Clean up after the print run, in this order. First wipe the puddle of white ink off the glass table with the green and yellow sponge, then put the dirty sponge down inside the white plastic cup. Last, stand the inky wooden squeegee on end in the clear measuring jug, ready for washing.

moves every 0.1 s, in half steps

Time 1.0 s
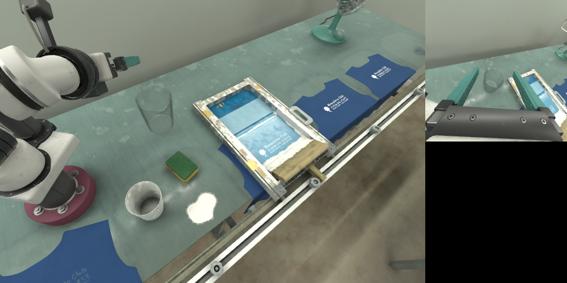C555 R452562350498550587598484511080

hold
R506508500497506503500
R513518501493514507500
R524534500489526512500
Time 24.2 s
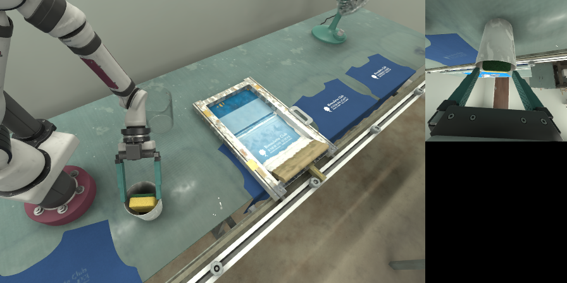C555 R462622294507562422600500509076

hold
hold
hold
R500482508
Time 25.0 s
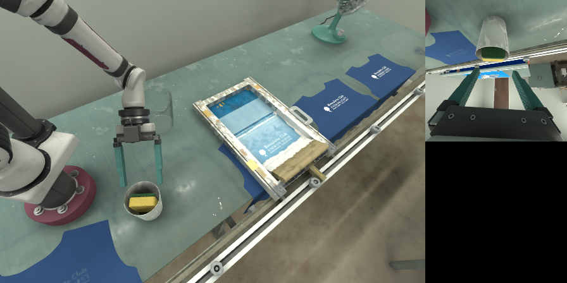C555 R465611301509566425600495508076

R596482548538508467500
R619504547546510458500
R627516543550510456500
R631522542551510457500
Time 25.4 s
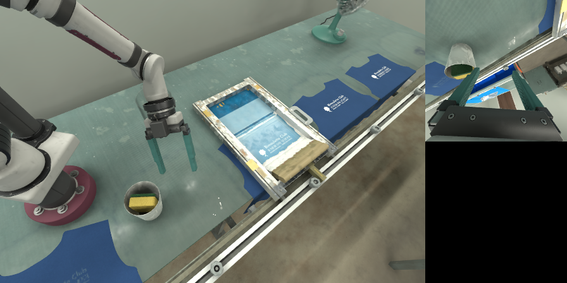C555 R488612310525582448595468494076

R634522542551510457500
R633522540553510459500
R631522539554510460500
R630522538556508461500
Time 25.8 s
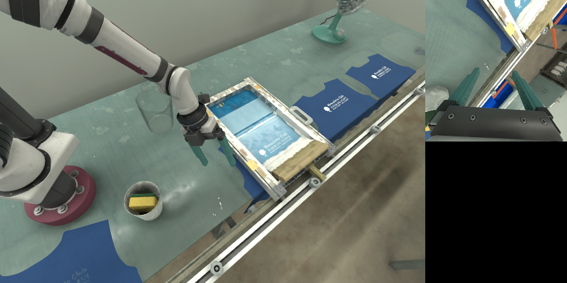C555 R515617318544586476582450472076

R628520539557508463500
R627518538559508464500
R625518534559508467500
R627516532560506468500
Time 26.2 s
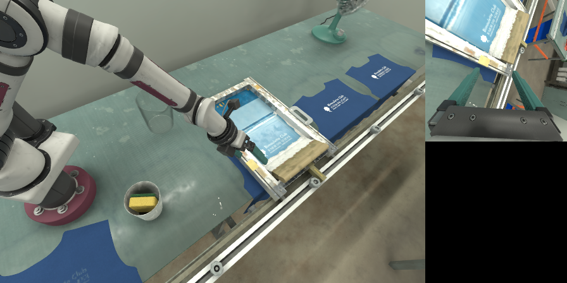C555 R540622326562578505568450446076

R626514529561506471500
R620514524561504474500
R607516518557504475500
R584516511546502479500
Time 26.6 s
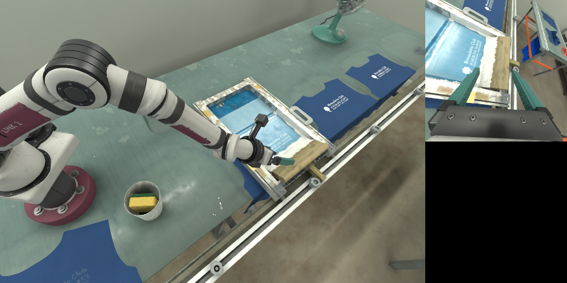C555 R562626331574560531558465427076

R560512505530502484500
R531506504516500491500
R513502501
hold
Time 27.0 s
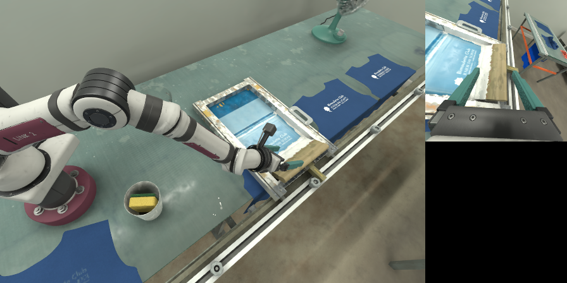C555 R568627331577552536557470423076

hold
R514508505
R528514511500502500500
R542522516
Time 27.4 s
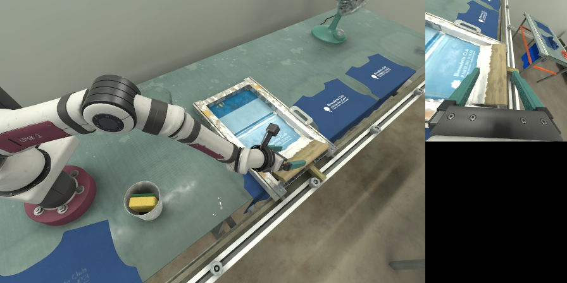C555 R572629333577552536556470423076

R549526517501502499500
R548534513
R539540508
R526536501
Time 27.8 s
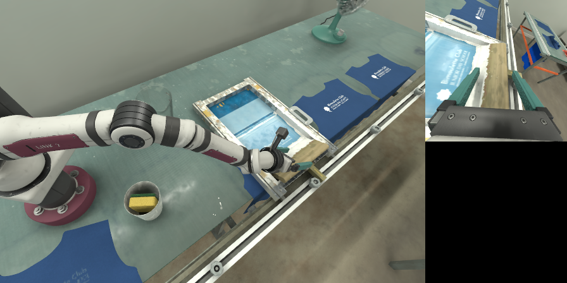C555 R580636335578552536556470423076

R513528498
R505516497
hold
hold
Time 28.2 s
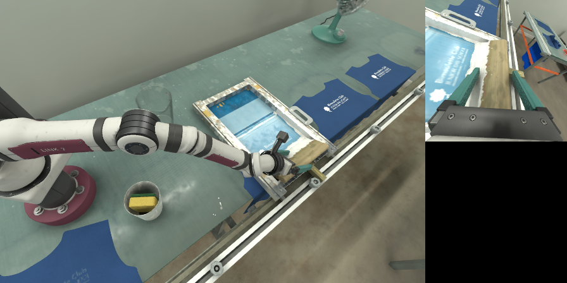C555 R581639335578551536555470422076

hold
hold
R500500500500500500460
R500500500500500500460
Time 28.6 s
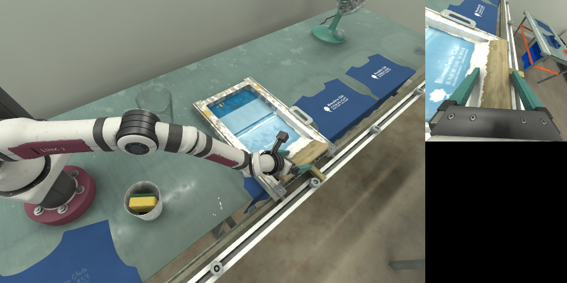C555 R581639335578551536555470422067

R500500500500500500460
R500500500500500500460
R500500500500500500490
R500500500500500500490
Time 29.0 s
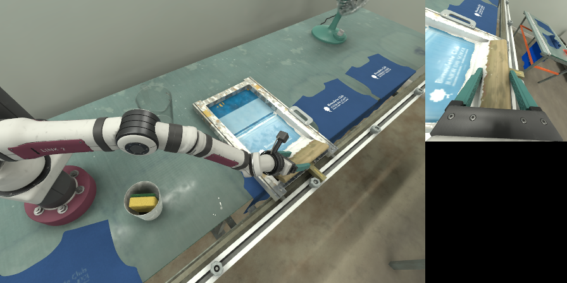C555 R581639335578552536555470422062

R500500500500500500490
hold
hold
hold
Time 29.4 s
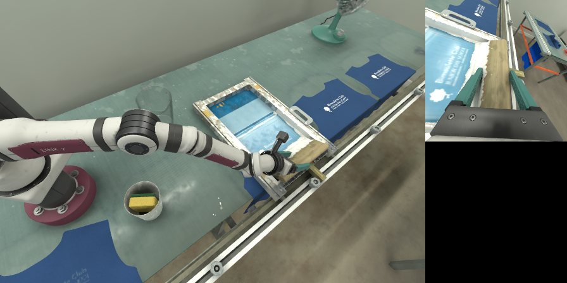C555 R581639335578552536555470422062

hold
R500484500
R499466501
R499444504
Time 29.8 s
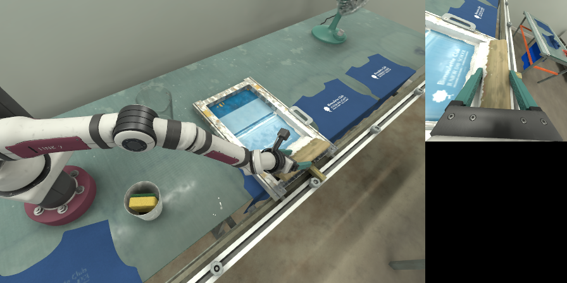C555 R581635335578552536555470422062

R496434507500498500500
R487424512494490498500
R473422519484480494500
R460426524477468490500
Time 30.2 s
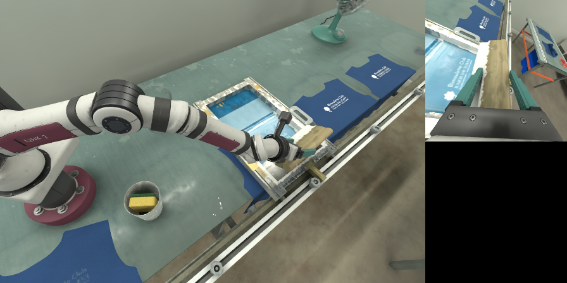C555 R577620338576553539562463430062

R451434528472462489500
R447442530469458486500
R444448530468458485500
R441454530469456483500
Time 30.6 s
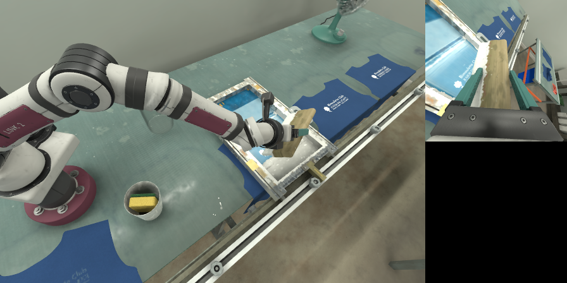C555 R566608343568555548573444460062

R438456531471456485500
R438460528471458485500
R438462528471458482500
R435462528472456480500
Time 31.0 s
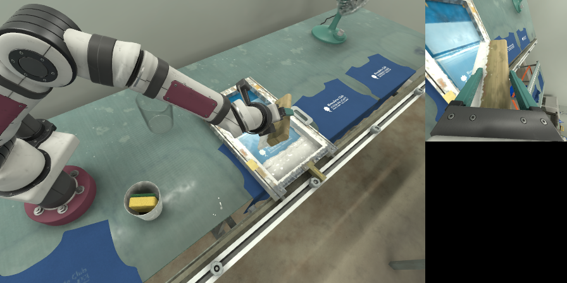C555 R553600349560559555572431495062

R434464529472456480500
R432464528472456480500
R432464528472456480500
R431466527475456480500
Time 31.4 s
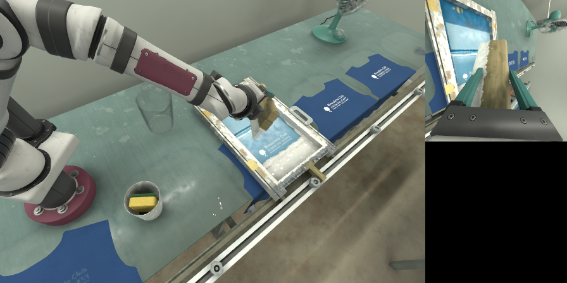C555 R539593355550563559558424530062

R431468527476456479500
R431468527475456477500
R428466527475456477500
R428468527476456479500
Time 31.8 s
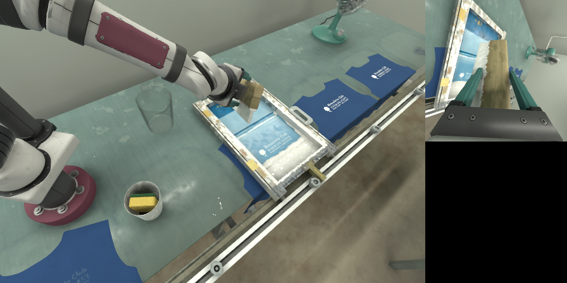C555 R524587360542566562533425558062

R426470526476456479500
R428470524476456476500
R428468524479456476500
R428470524479456476500
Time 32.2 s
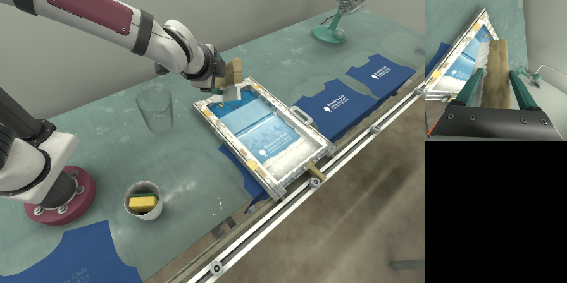C555 R510581364535570562501433575062

R426472523477456477500
R426472523477454477500
R426474523479454476500
R426476523479454476500
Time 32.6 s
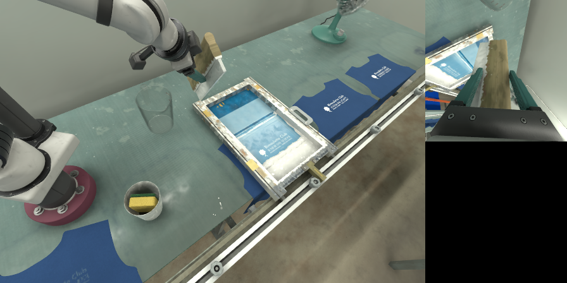C555 R495576369528575560467449579062

R425478521480454477500
R423480520480454477500
R423482520482454476500
R423486520480454477500
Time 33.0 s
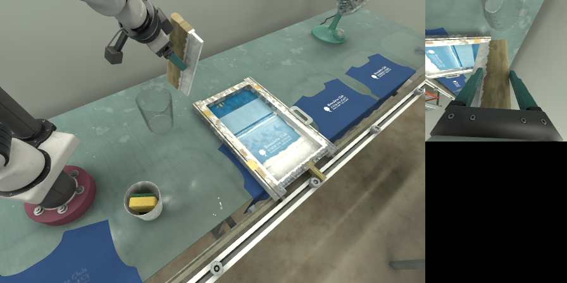C555 R479572373523579557436468570062

R425490519482452478500
R423498517482452481500
R426502517483454483500
R434506514484460485500
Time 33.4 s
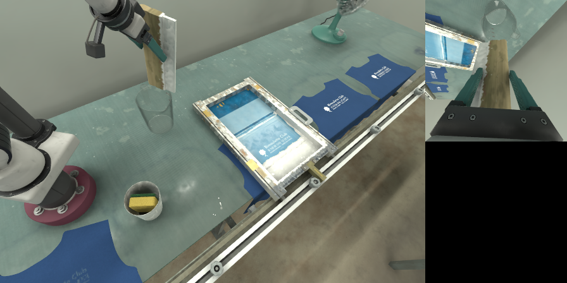C555 R464572376516584552414486549062

R444508512487464488500
R458510508491472492500
R471508506494482495500
R485504502497490497500
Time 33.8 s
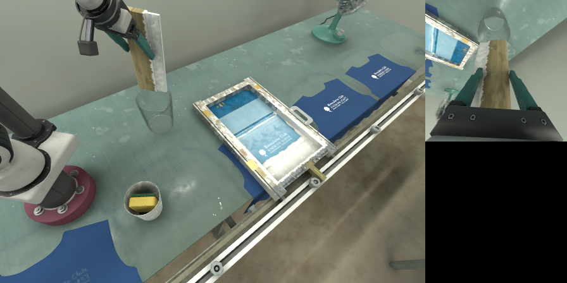C555 R456574378513586549406494534062

hold
hold
hold
R499516499497500500500
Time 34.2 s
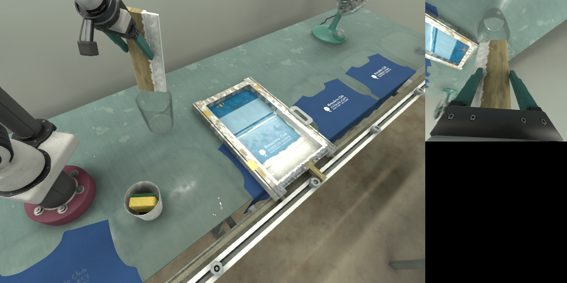C555 R456574377512586549406494533062

R497536497
R497558497497500500500
R497572497
R499578499
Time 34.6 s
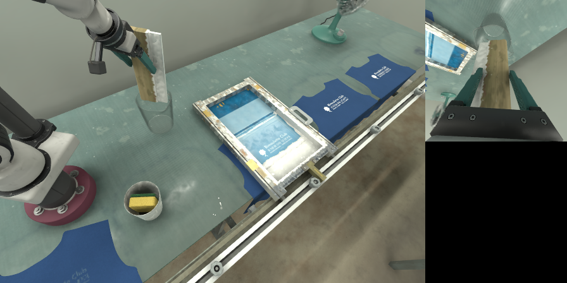C555 R455587377512587548406495533062

R499580499
R500580497
R499574499
R501562499
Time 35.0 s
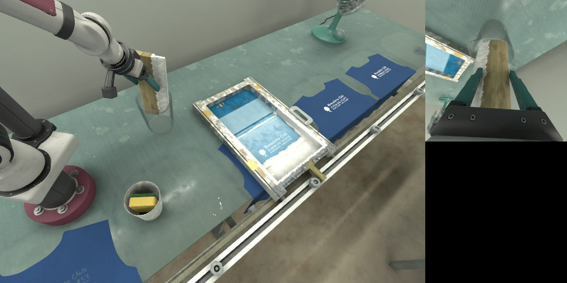C555 R455603377512587548406495533062

R501550499
R500542497
R499536499
R500532500
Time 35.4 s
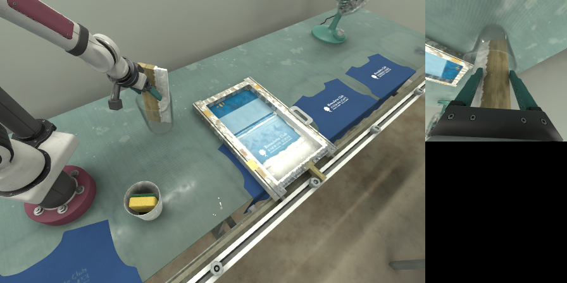C555 R455612377512587547406495533062

R500528500
R500522500
R500516500
hold
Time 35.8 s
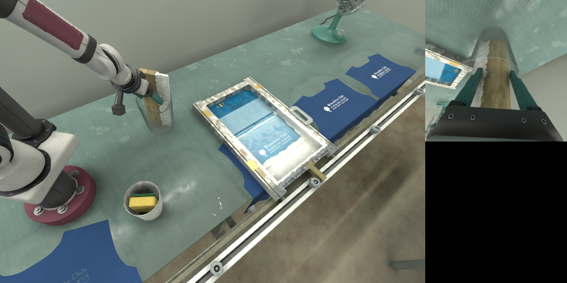C555 R455616377512587547406495533062

hold
hold
R500500500500500500510
R500500500500500500505
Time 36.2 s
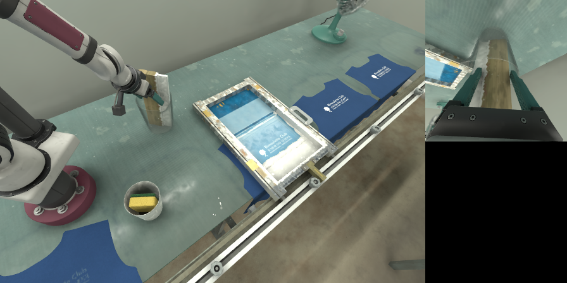C555 R455616377512587547406495533071

hold
hold
hold
hold
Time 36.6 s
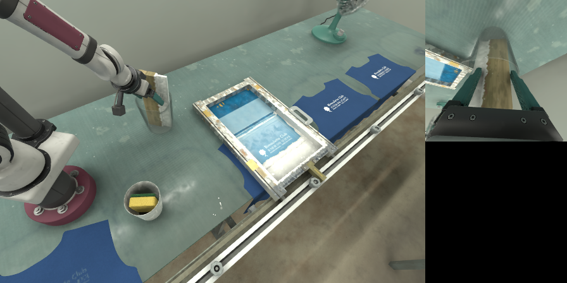C555 R455616377512587547406495533067

R500496497
R500490494
R498482490
R498474487
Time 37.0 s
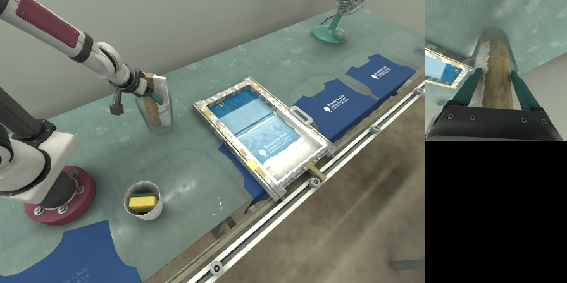C555 R455614376512587547406495533067

R498464485
R496454480
R495444479500500500504
R496434480
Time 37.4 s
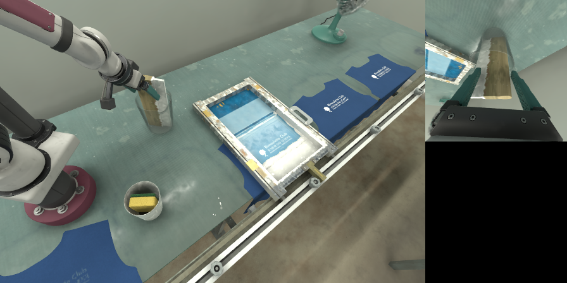C555 R454604372512587548406495533071

R496426480500500500505
R495418479
R495414479499500501503
R495416479
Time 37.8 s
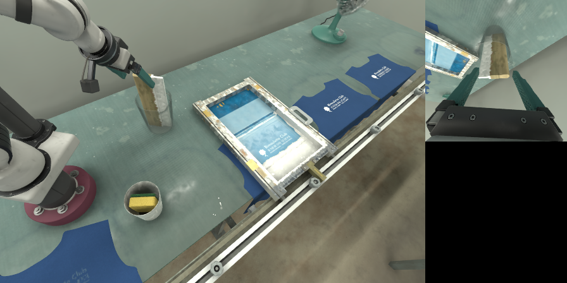C555 R453587367512587547406495533078

R496428483
R497446489
R498468493
R499486499
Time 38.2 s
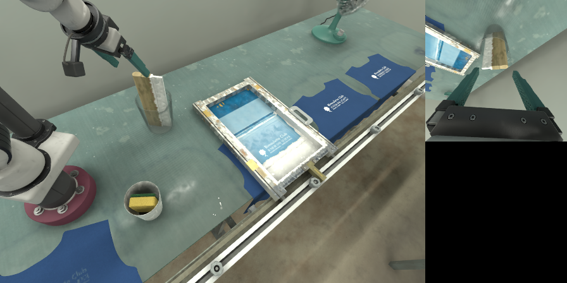C555 R453577365512587547406495533078

hold
hold
R500500500
hold
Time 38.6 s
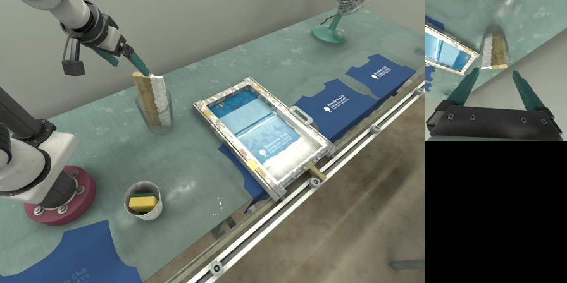C555 R453577365512587547406495533078

hold
hold
hold
hold
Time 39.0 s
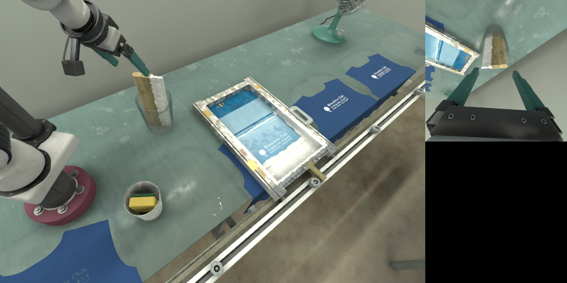C555 R453577365512587547406495533078

hold
hold
hold
hold
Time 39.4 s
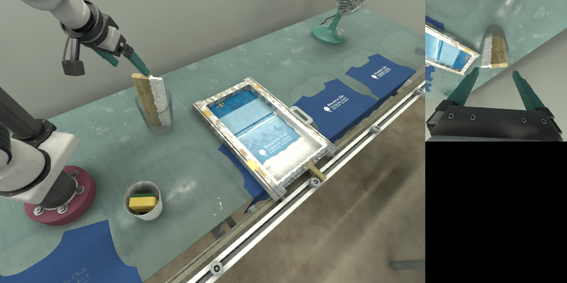C555 R453577365512587547406495533078

hold
hold
hold
hold
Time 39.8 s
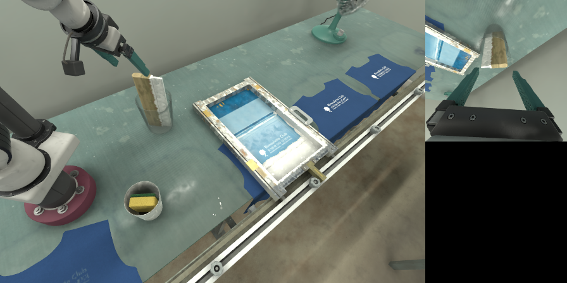C555 R453577365512587547406495533078

hold
hold
hold
